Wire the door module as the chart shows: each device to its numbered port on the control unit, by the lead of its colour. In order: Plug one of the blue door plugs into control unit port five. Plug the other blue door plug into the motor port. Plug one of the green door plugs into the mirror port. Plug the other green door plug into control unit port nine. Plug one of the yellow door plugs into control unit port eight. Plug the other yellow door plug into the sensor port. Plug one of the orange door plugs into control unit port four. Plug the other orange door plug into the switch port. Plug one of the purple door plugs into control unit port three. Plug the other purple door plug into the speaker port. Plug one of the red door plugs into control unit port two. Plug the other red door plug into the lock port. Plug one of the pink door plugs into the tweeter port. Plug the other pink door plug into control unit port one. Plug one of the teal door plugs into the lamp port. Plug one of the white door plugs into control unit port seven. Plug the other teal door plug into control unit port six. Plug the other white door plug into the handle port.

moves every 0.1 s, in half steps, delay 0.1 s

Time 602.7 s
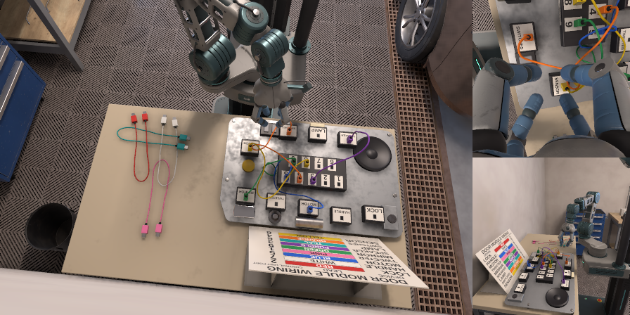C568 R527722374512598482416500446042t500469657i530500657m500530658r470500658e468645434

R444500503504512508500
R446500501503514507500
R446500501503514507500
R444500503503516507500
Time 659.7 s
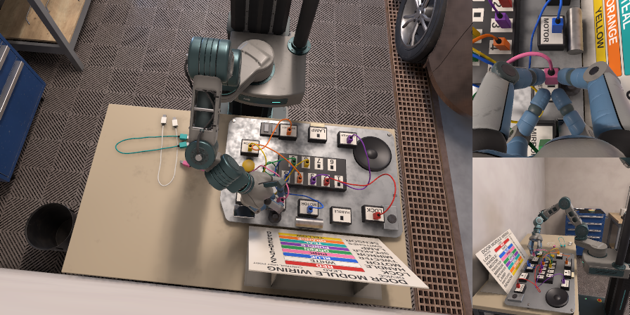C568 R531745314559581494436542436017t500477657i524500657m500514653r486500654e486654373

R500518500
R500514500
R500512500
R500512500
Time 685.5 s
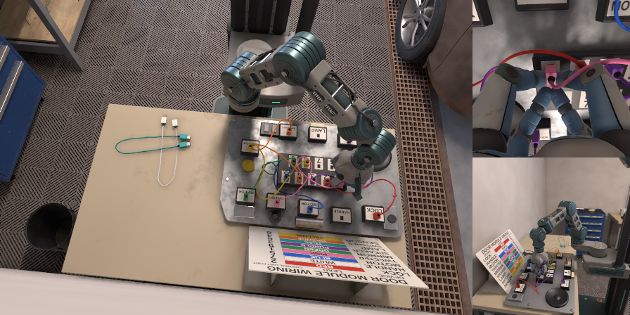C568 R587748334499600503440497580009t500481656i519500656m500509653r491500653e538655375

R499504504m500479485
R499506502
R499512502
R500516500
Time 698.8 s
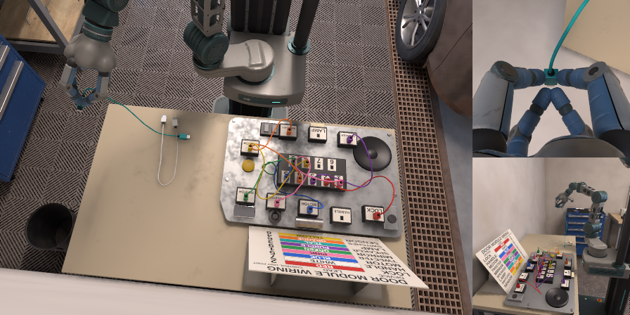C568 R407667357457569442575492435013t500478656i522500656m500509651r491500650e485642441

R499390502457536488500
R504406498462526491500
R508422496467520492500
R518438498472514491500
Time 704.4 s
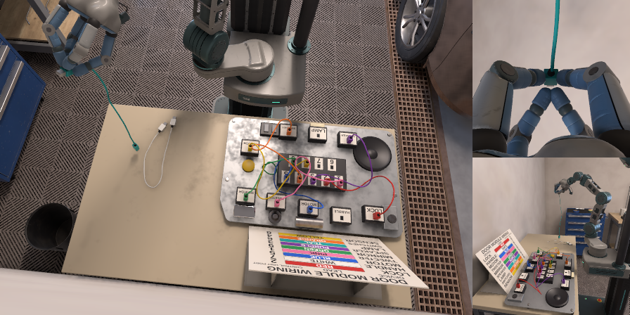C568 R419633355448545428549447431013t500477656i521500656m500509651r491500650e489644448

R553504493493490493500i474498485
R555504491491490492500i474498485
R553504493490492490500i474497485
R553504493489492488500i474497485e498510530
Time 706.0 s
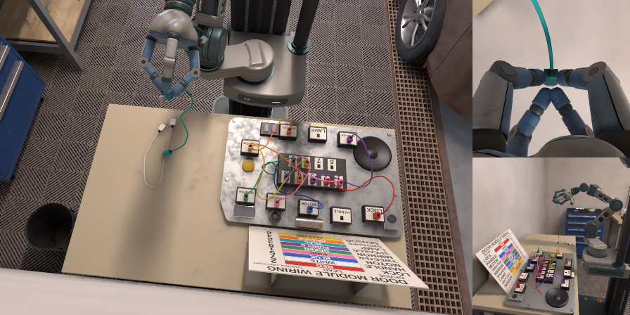C568 R465651352485539409516410459013t500477656i521500656m500509651r491500650e490657475

R561592513502500448500i474497485e454522541
R561588513511498449500i474497485e477496530
R561584510523496453500i474497485e507462507
R556576514531494456500t499515493i474497485e525446488
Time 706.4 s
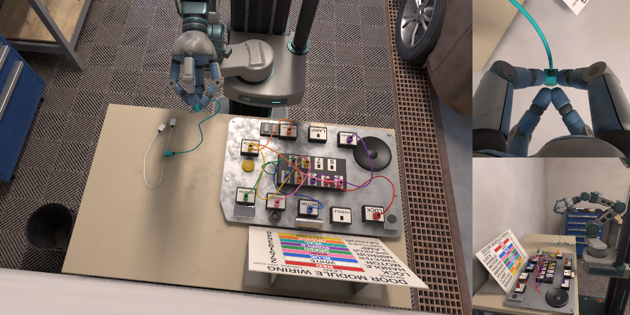C568 R478670355500542409483411458013t500477656i521500656m500509651r491500650e482660483

R557566513531494458500t499515493i474497485e523454477
R557558513531496463500t499515493i474497485e507474476
R556546510527496468500t499515493i474496485
R555542511524496473500i474496485
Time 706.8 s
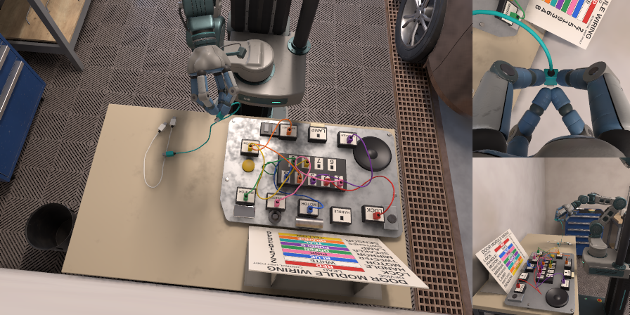C568 R490685358518557420459430441013t500477656i521500656m500509651r491500650e485653480

R553534515520498475500i474496485
R553528515519498476500i474496484
R550526512519498479500i474496484
R548524511518498481500t499515493i474496485
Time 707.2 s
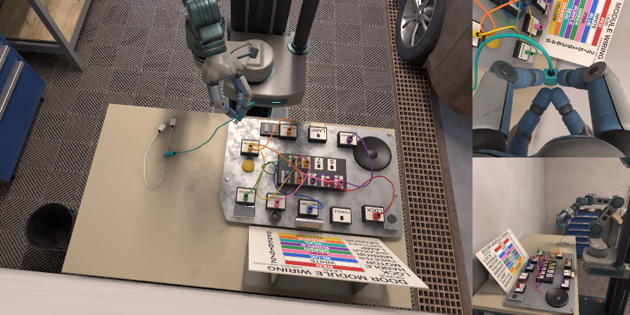C568 R503694361532565431448451430013t500477656i521500656m500509651r491500650e481651476

R547524513517500483500i475496485
R547524513517500483500i475496485
R547524513519500484500i475496485
R547524513519500484500t499515493i475496485
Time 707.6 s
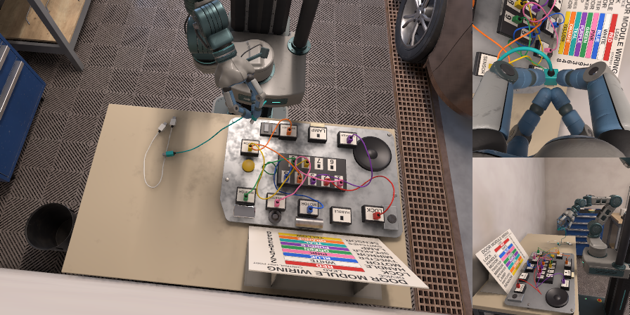C568 R513699364541568439442468425013t500477656i521500656m500509651r491500650e477650472

R547522513519500484500t499515493i475496485
R547522513519500486500t499515493i475496485
R547524513519502486500t499515493i475496485e486482468
R545526512520502485500t499515493i475496485e493480468
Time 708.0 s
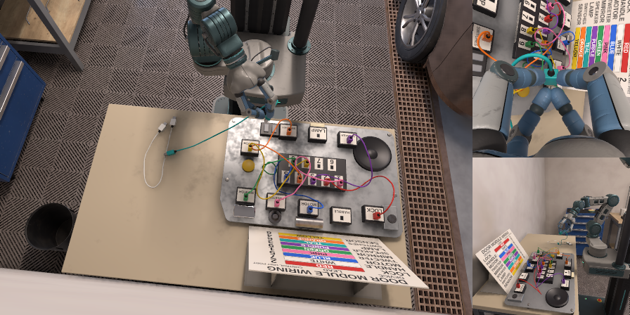C568 R522703366547571447440483422013t500477656i521500656m500509651r491500650e474649468

R545526512520502485500t499515493i475496485e497484466
R546526510521502488500t499515492i475496485e496488463
R545526512522504489500t499515492i475496485e499486463
R544526513521504488500t499515493i475496485e505486462
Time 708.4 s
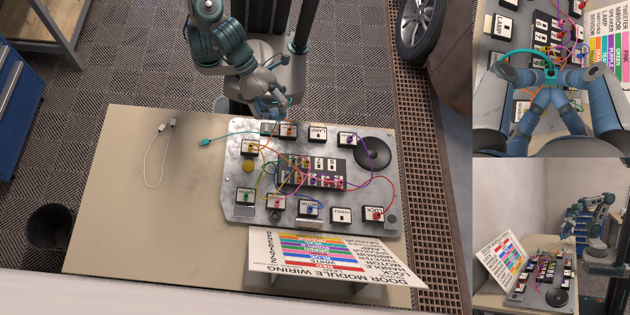C568 R532709369554573457437501422013t500477656i521500656m500509651r491500650e473645461

R545528512521504488500t499515493i475496485
R544530511521504490500t499515493i475495485
R544532511522502493500i475495485
R545536512522502493500i475495485
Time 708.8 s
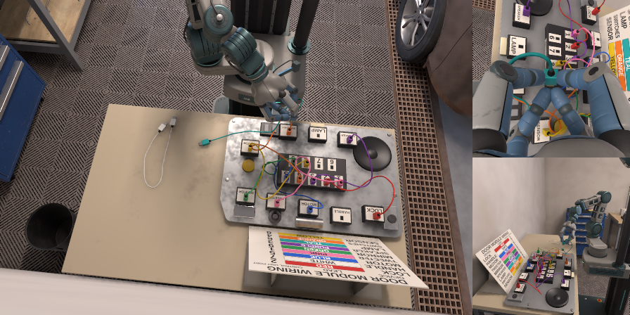C568 R542715372558574467435518426013t500477656i521500656m500509651r491500650e473643452

R545540512522500493500i475495485
R544546511522500496500i475495485
R541554511523500499500i475495485
R538562509520500502500i475495485
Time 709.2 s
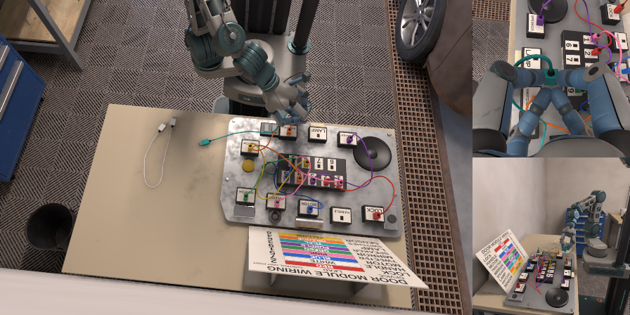C568 R552724374561576479436532430013t500477656i521500656m500509651r491500650e476642439

R532568507519498504500i475495485
R524562507515498506500t499515492i475495485
R517546504511498505500t499515492i475495485
R509526504505498503500i475495485
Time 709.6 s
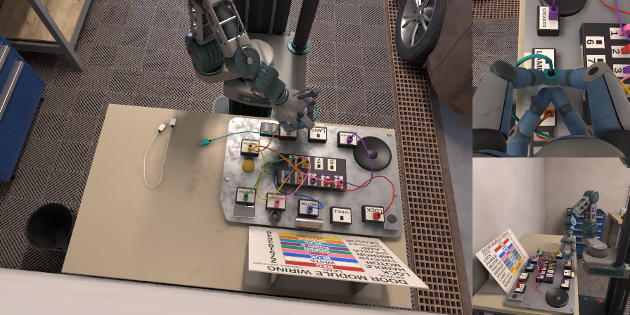C568 R559738376559580492436541435013t500477655i521500656m500509651r491500650e484642422

R503510502502498501500t500517492i474500485m500487492r513500492
hold
R500500500
hold
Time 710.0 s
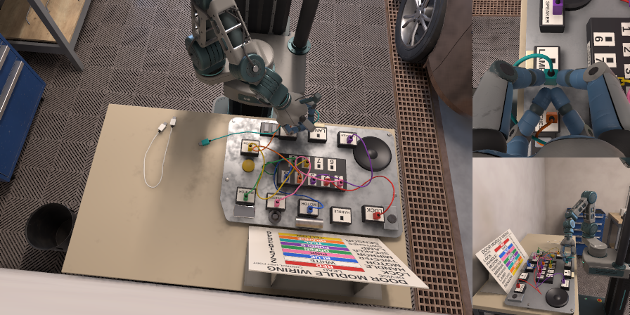C568 R560741377558581494436541435013t500477655i521500656m500509651r491500651e485642420

R501500498t500516493i475500486m500489493r512500493
R511500498t500514494i477500488m500491495r510500495
R525500495t500513494i479500489m500492495r508500495
R538502495497500501500i480500490m500493496r508500496
R545504495t500513495r507500496
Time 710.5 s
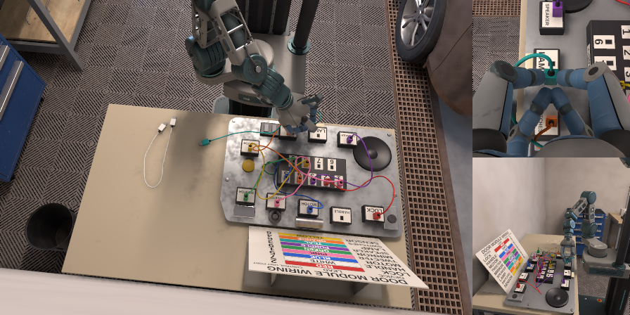C568 R562741376558581494436541435013t500477656i521500656m500510651r490500651e487643419

R542510495t500512495i481500490m500494496
R535518495498498499500m500494497r506500497
R521524498i481500491
R508526498496500499500
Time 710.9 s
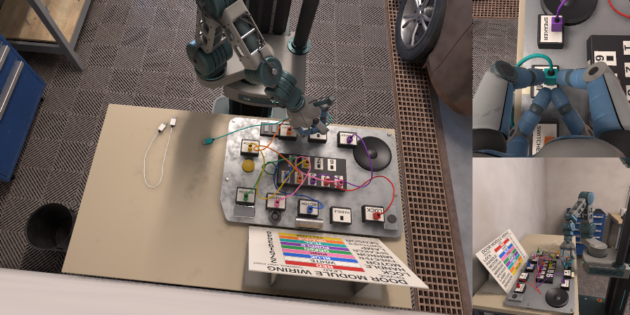C568 R571744375558581493436540434014t500477656i522500656m500510651r490500652e493644412

R500524500
R499522502
R500518500
R500514500
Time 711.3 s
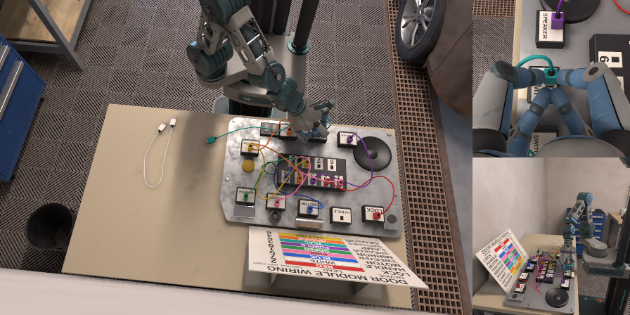C568 R572748375558581492436539433014t500477656i522500657m500510652r490500652e495645411

R498510499
R497508501
R500508500
R500508500502500501500
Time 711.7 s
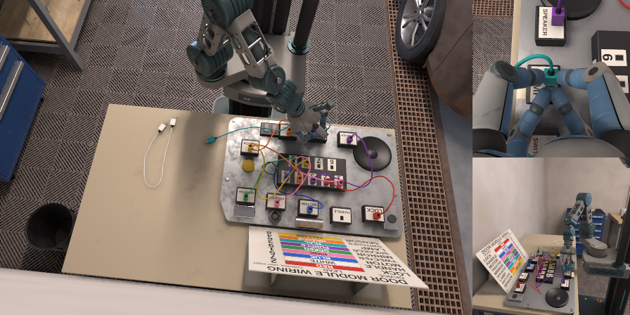C568 R572751375559581491436539433014t500477656i522500657m500510652r490500652e496645409

R498506499503500509500e504504505
R496502499502502518500
R494500501501502527500
R497500501503502531500
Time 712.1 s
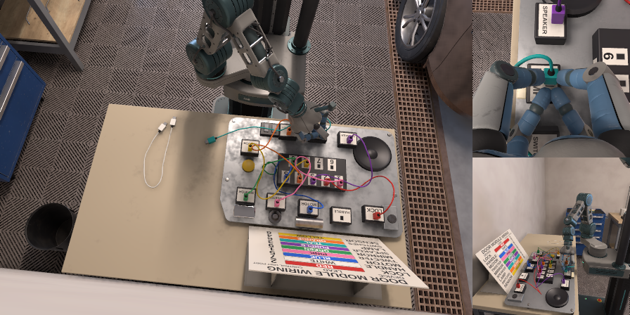C568 R572751375554584492434536434014t500477656i522500657m500510652r490500652e497645410

R496500499503502534500
R494498501502502536500
R494498501503502538500
R496498499503502538500
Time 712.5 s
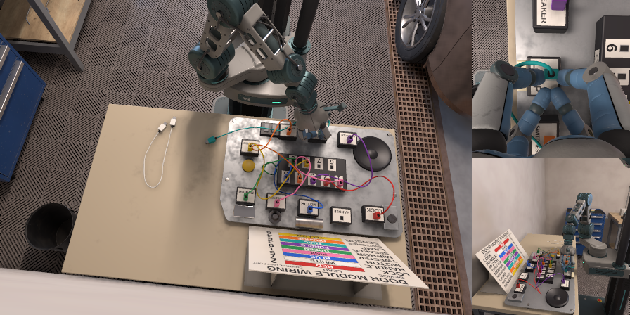C568 R571750375534594493427522435014t500477656i522500657m500510652r490500652e500645409

R497498501503504538500
R500496500502504540500
R503496499503502541500
R503496499504502539500
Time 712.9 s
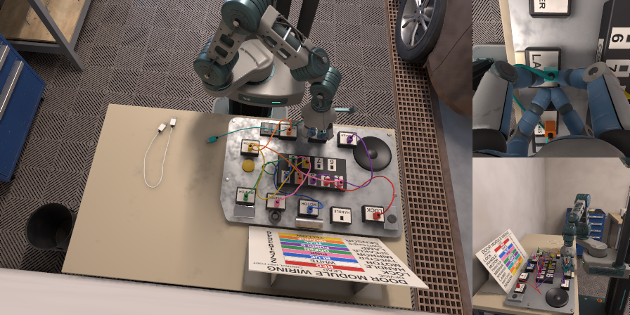C568 R570749375509599495423504437014t500477656i522500657m500510652r490500652e509646405

R500500500
R497502501499502504500
hold
hold
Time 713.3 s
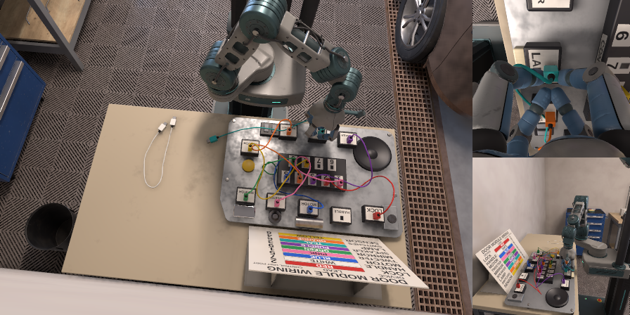C568 R570748375494600497422493437014t500477656i522500657m500510652r490500652e516648401

hold
R493506500500500490500t500514494i478500488m500490494r510500494
R488506499499500480500t500521489i467500480m500481487r519500487
R490506500499502484500t500522488i466500478m500480486r520500486
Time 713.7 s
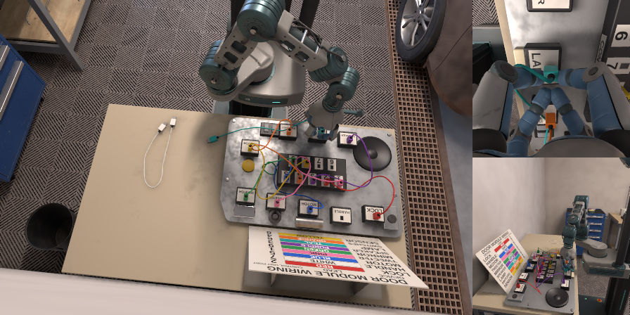C568 R571749375497600497422496437014t500477656i522500657m500510652r490500652e515647402

Rt500522488m500480486r520500486
R498508499
R496512499
R496514499
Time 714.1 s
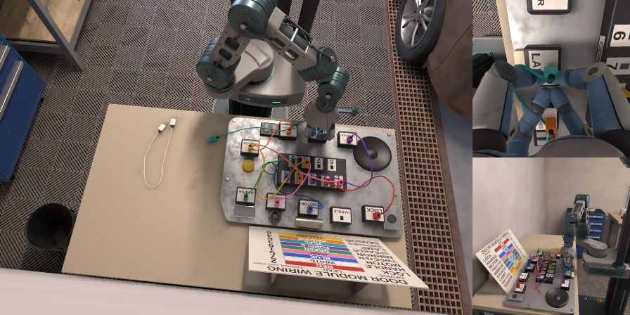C568 R570749375505600496422501438012t500478656i521500657m500509651r491500651e511647404

R498514499
R498518499
R498520499
R498520499
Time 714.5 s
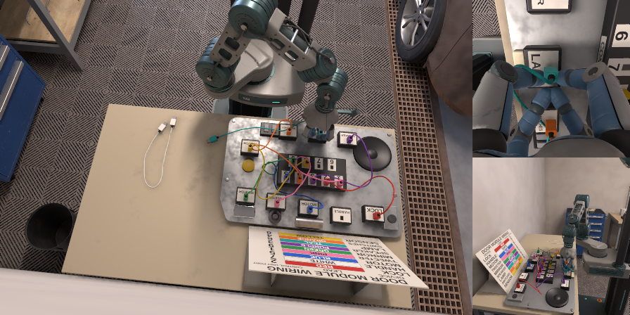C568 R570751375505600496422501438011t500478655i521500656m500509651r491500651e512647403

R498520499
R498514499501500503500
hold
hold
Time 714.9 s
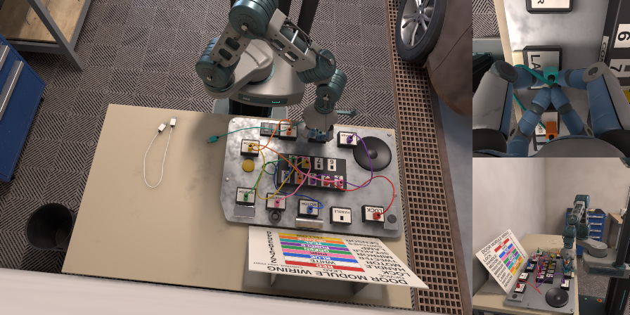C568 R570752375505600496422501437011t500478655i521500656m500509651r491500651e512647403

R501508498
R501500498
R501498498
R501496498
hold
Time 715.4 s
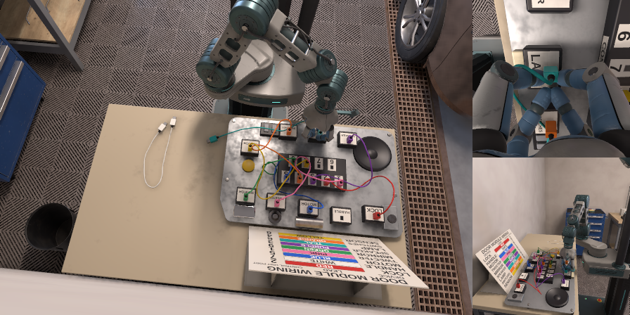C568 R570751375504600496422501437012t500478655i521500656m500509651r491500651e512647403

hold
hold
Rt500515493i475500486m500489493r511500493
Rt500503499i493500496m500506502r494500502
Rt500494502i506500501m500519506r481500506
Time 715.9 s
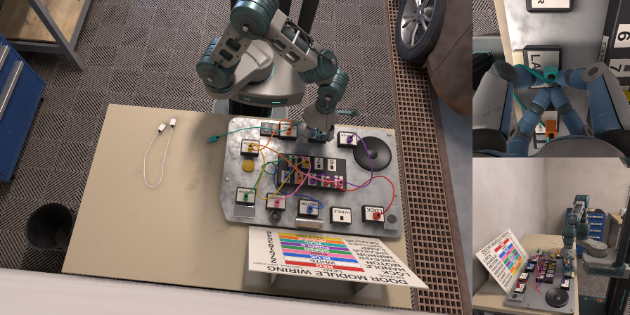C568 R570751375504600496422500437014t500477656i522500657m500510652r490500652e512647403

Rt500493502i508500501m500519506r481500506
Rt500494501i508500501
Rt500496500i505500500
Rt500497500i501500500
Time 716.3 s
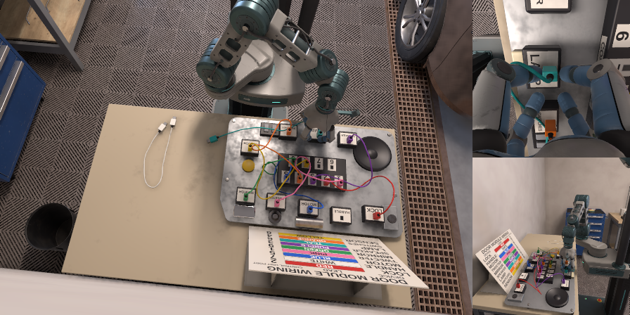C568 R570751375504600496422501438038t500471658i530500658m500528657r472500657e512647403

hold
Ri499500500
hold
Rt500500501
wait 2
R499478502499500494500t500499500i501500500m500502500r499500500
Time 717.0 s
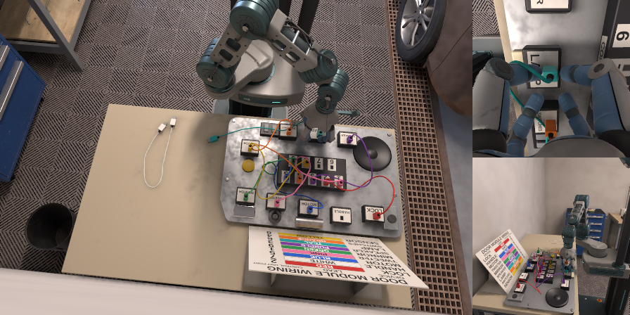C568 R570751375504600496422501438040t500469658i530500657m500529658r471500658e512647403

R497454501495500489500
R494422501492500480500r499500500
R489404502488500475500
R463414504489504478500t500500499
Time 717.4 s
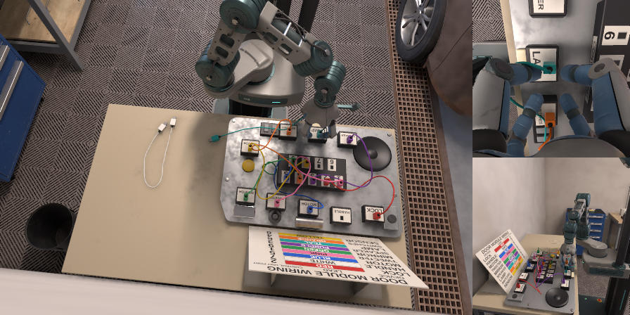C568 R570739375515599492422506437043t500469658i530500658m500531658r470500658e499643410

R435438506491508484500
R422462507496508492500t500501500
R422478507498508496500
R431488506498508499500e451502556
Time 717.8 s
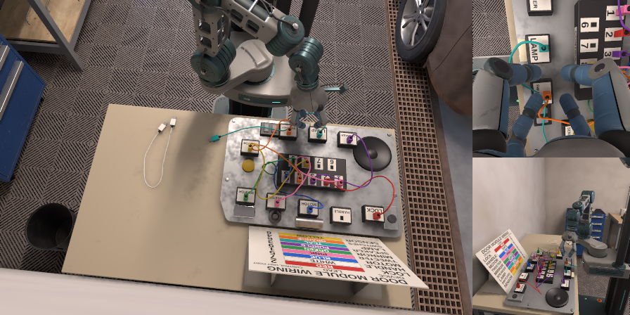C568 R557727376524596485420511441042t500469657i530500658m500531658r470500658e480642423

R437492503498508499500
R442496503499510502500
R444496503502510504500
R446498504504512505500
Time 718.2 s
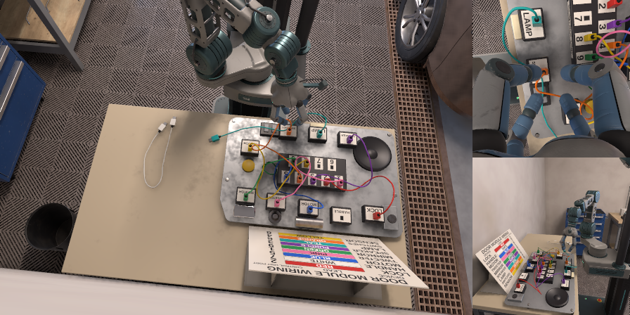C568 R545725377524595482417511445042t500470658i530500658m500531658r470500658e474642431

R444498503504514508500
R443498505504514508500
R444498503506514509500
R444498503506516509500
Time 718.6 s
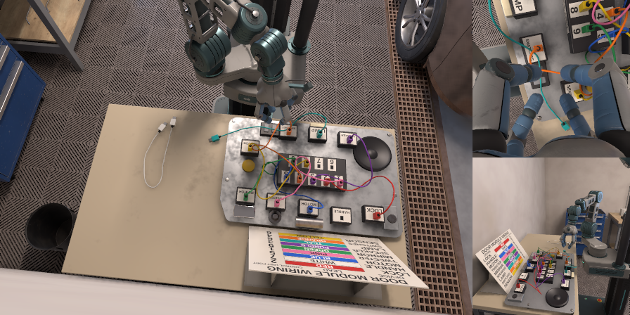C568 R533725378519597483412508453042t500470658i530500658m500531658r470500658e471643438

R444500503506518509500
R446500504507518507500
R446500504507518507500
R446500501507520507500
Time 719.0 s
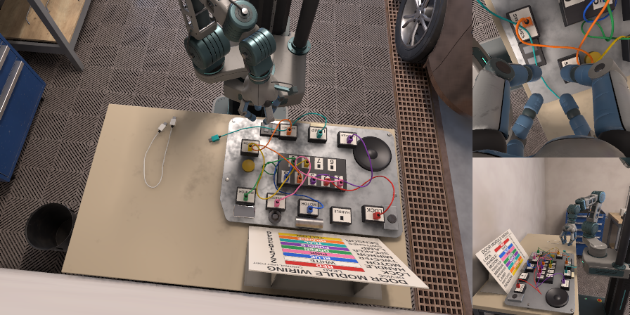C568 R520725379511598486406505466042t500470658i530500658m500531658r470500658e470644444

R444500503509522508500
R444500503507522507500
R444500503507522507500
R444500503508524506500
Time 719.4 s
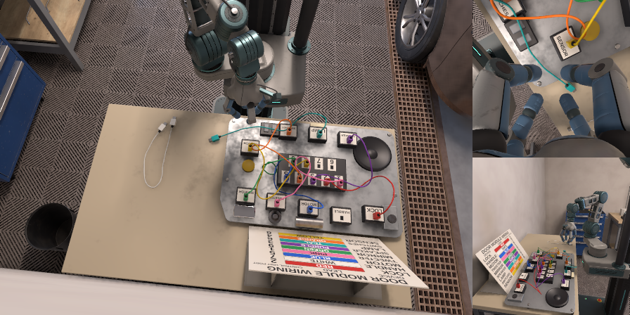C568 R509725380505599489402503479042t500470658i530500658m500531658r470500658e470644447

R444500503508526506500
R444500503508526506500
R444500503508528506500
R447500502508528506500
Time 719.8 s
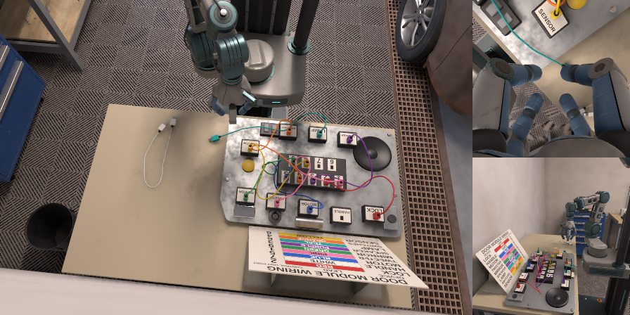C568 R496725381499600496400499500042t500470658i530500658m500531658r470500658e474643450

R444500503508528506500
R444500503507530505500
R444500503507532505500
R443500502507534505500
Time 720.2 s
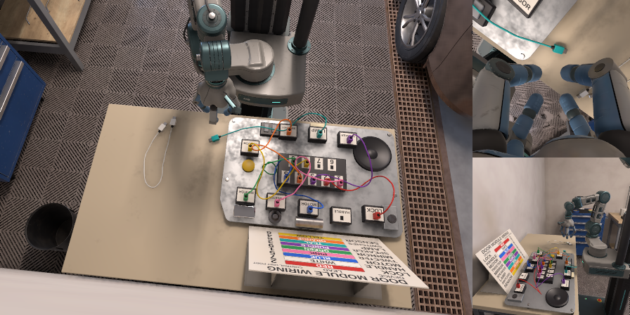C568 R484725382496600502402496522042t500470658i530500658m500531658r470500658e476643450

R440502502508536506500
R432502504508542506500
R424504504510550507500
R412510505510558510500
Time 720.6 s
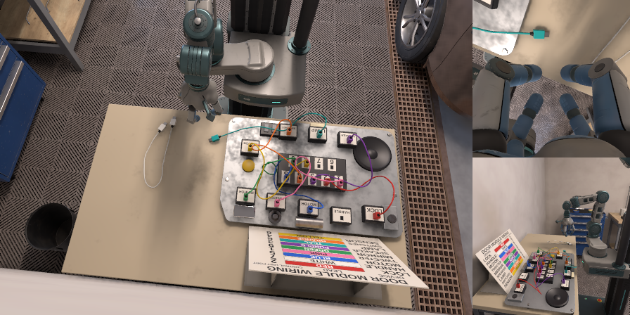C568 R472725383495600508411492544042t500470658i530500658m500531658r470500658e478642447

R405516505512562511500
R403524503523558506500
R408534502536552498500
R411552499543546491500
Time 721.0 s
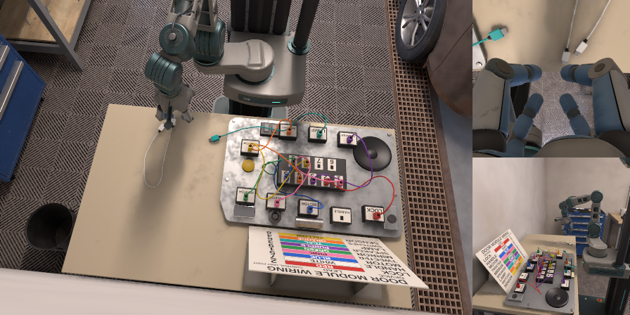C568 R453728385497598521438482576042t500470658i530500658m500531658r470500658e476642435

R416568498543538486500
R434582501537528485500
R458586500532518486500
R478570500522508489500
